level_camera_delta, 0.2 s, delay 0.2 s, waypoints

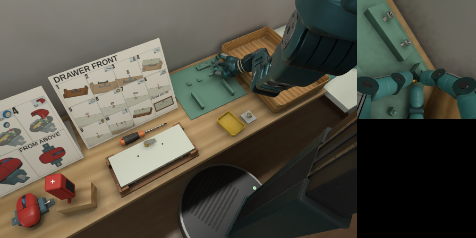R 212 805 824, -40 54 74, 64 -41 65, 12, tips 0 -14 153, 12 7 152, -12 7 152. Base. Camera 831, 2 85 53, 100 -3 0

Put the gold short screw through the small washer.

R497501505501499499501t500500499i501500500m500500500 B500500500
